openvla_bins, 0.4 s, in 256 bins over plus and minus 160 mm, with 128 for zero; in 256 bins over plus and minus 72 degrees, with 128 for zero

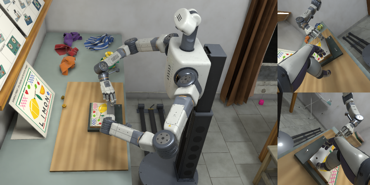R -175 59 1788, 1 89 46, 44 41 -80, 58, tips 15 10 125, 24 83 125, 6 83 126, -10 40 66, -21 39 60. L -156 200 1594, -9 61 79, 6 80 -60, 58, tips 15 -10 124, 24 -83 126, 6 -84 126, -10 -40 66, -21 -39 59. Base. Camera 2029, 7 -79 -61

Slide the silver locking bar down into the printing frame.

126 123 142 121 153 145 156 128 128 128 128 128 128 128 128 128 128 128 128 128 128 128 124 111 168 128 128 128 154 128 128 128 128 128 128 128 128 128 128 128 128 128 128 128 128 128 128
